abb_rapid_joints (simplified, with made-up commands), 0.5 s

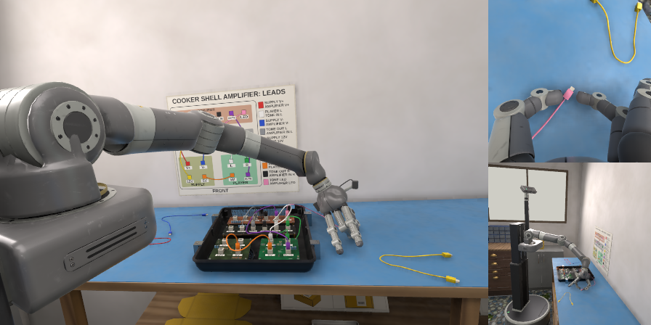R joints -11 94 -62 50 -127 -59 -4, 750 -310 10, -2 -57 -82, -100 -3 5, 22, tips 0 -24 158, 30 122 159, 0 21 160, -30 126 155. Torso joints 886. Base. Camera -128 -424 437, 85 50 -19, 49 -87 -8
MoveAbsJ [-10.7,93.9,-61.9,50.4,-126.8,-59.5,-3.8], v10, fine, tool0;
g_MoveTo 21.9;
Set_thumb [0.0,-23.8,157.8];
Set_index [30.3,122.4,159.1];
Set_middle [0.0,21.4,159.7];
Set_ring [-30.3,126.2,155.1];
Set_torso [885.7];
Set_base [0.0,0.0,0.0];

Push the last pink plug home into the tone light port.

MoveAbsJ [-11.3,93.9,-62.0,51.9,-126.6,-57.3,-4.7], v20, fine, tool0;
g_MoveTo 14.6;
Set_thumb [0.0,-19.3,157.8];
Set_index [30.3,124.3,157.1];
Set_middle [0.0,17.4,159.7];
Set_ring [-30.3,123.1,158.0];
